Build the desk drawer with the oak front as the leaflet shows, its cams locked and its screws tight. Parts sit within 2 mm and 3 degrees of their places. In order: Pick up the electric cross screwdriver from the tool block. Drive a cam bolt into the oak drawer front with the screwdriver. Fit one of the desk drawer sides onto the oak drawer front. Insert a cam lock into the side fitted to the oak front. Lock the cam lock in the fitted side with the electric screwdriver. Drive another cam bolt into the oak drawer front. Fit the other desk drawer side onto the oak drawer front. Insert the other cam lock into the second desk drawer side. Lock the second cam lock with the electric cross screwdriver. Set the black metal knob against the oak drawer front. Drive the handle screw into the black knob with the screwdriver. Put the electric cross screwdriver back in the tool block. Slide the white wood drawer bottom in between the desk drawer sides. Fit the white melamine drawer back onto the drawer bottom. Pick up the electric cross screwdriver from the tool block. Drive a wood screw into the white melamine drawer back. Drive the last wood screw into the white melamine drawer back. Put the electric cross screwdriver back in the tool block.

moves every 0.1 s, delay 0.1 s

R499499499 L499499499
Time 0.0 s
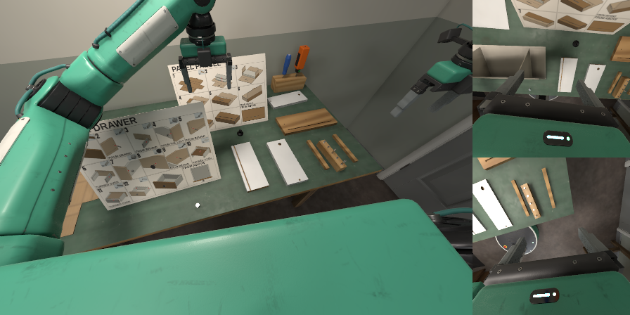C555 R624573341499600500599501516110e652514251 L478571366500600500599500516110e405554322 E491555

R490502502e501501503 L499490499e500488500
R477508507e500504519 L499475498e499469499
R463514511e499504530 L499459498e498450496
R454517515e494497538 L499450499e500437491
R448520517e486487543 L500455498e502443489
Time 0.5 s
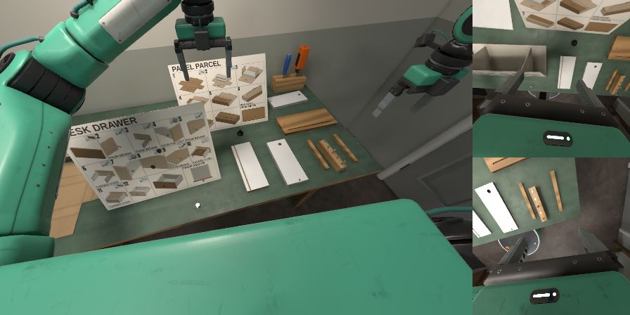C555 R613578345500600500599500516110e651515258 L478559366499600500599501516110e404542321 E491555

R444521519e477478547 L499474498e501466493
R447519518 L499497498e499485495
R457515514 L499516499e495492496
R472510508 L499521499e495493496
R487503503 L500512498e497497498
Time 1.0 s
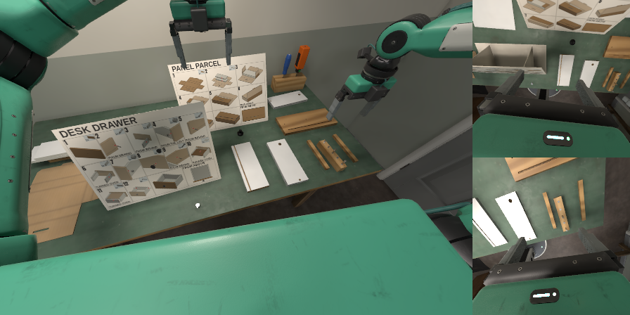C555 R588588353500600499599500516110e641505280 L478554366499600500599501517110e404524317 E491555

hold
R500498499
hold
hold
L498499499
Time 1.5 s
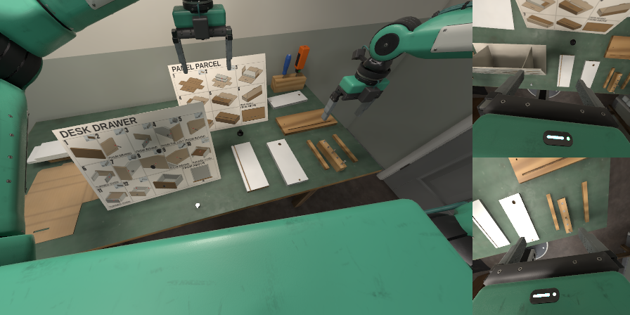C555 R586589354499600500599501516110e639504283 L478556366500600500599500516110e402523316 E491555

R499497498 L497498498
hold
hold
R499499498
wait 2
B499498502
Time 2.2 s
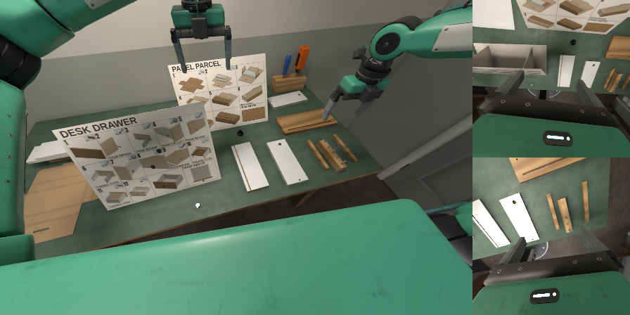C555 R586588354499600500599501516110e639504283 L478556366500600500599500517110e402523316 E491555

B498494505
B496490509
B494485512
L500499498 B492480516
B490476520
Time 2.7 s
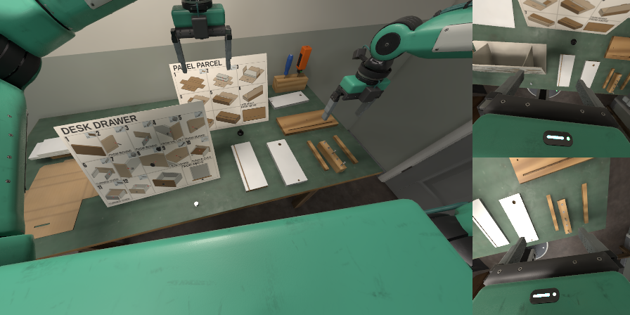C555 R586588354499600500599501516110e639504282 L478556366500600500599500516110e403523316 E491555

B488472524
B487467527
B486463530
B485460533
B483456536
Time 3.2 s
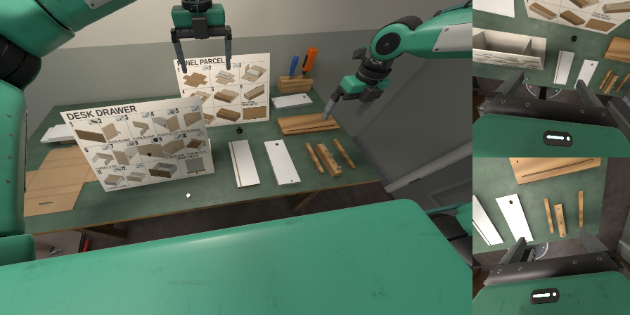C555 R586588354499600500599501516110e641504284 L478556366500600500599500516110e404523315 E491555

B482452539
B481449543
B480446545
B478443547
B478440549
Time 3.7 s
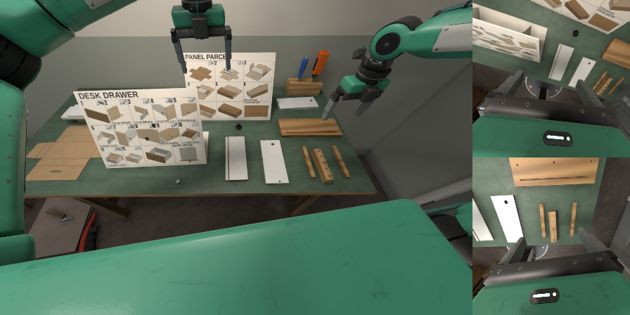C555 R586588354499600500599501516110e639504283 L478556366500600500599500516110e402523316 E491555

B477438551
B476436553
B476434554
B476432556
B475430557
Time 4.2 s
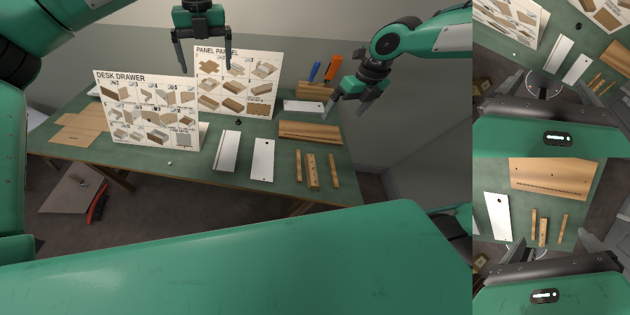C555 R586588354499600500599501516110e639504283 L478556366500600500599500516110e402523317 E491555

B474429558
B474429558
B474429559
B475429559
B475430557
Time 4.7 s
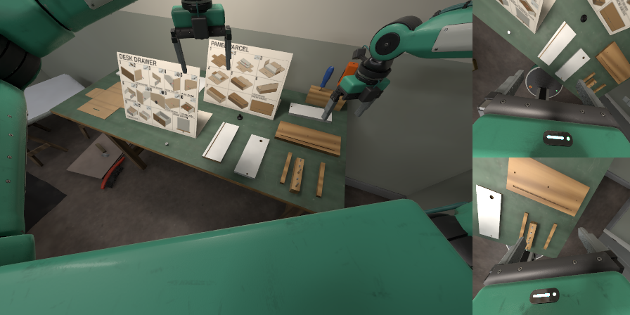C555 R586588354499600500599501516110e642504285 L478556366500600500599500516110e404524313 E491555

B475430557
B475431557
B475432556
B475433555
B477436553
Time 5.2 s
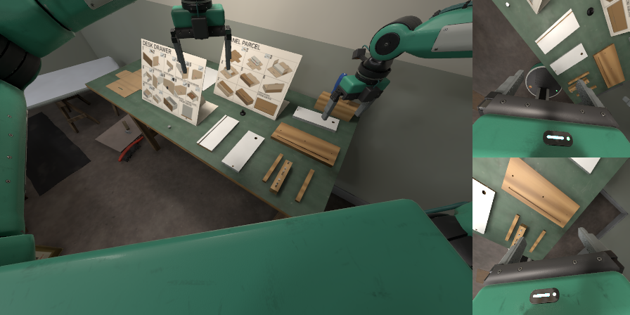C555 R586588354499600500599501516110e639504283 L478556366500600500599500517110e402524316 E491555

B477438551
R498499500 B478440549
B479443547
B480445545
B481448542
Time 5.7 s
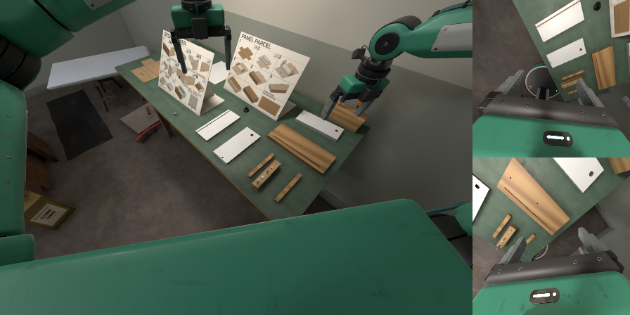C555 R586588354499600500599501516110e639503283 L478556366500600500599500517110e402524316 E491555

B482452540
B483456537
B484460533
B486464530
B487468527
